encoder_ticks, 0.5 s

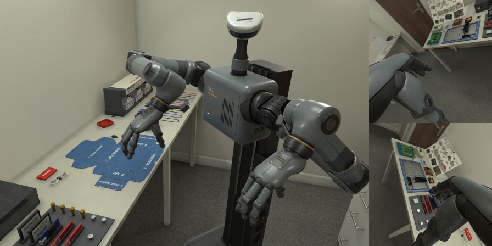R joints 100 36 -68 96 -112 91 -100, 496 98 387, 0 0 -100, 100 0 0, 96, tips 17 -13 122, 29 106 123, 6 107 125, -18 107 121. L joints -22 62 60 132 83 -97 13, 368 483 417, 0 0 -100, -100 0 0, 96, tips 17 13 122, 29 -106 123, 6 -107 125, -18 -107 121. Torso joints 709. Base. Camera 786 821 865, -46 -77 -45, -86 50 2
3181,2453,1278,3138,779,3084,909,96,17,-13,122,29,106,123,6,107,125,-18,107,121,1798,2758,2729,3546,2995,940,2200,96,17,13,122,29,-106,123,6,-107,125,-18,-107,121,709,0,0,2048

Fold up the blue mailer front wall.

3180,2456,1278,3141,779,3083,909,96,17,-13,122,29,106,124,6,107,125,-18,107,121,1799,2759,2728,3547,2995,941,2202,96,17,13,122,29,-106,123,6,-107,125,-18,-107,121,709,0,0,1851
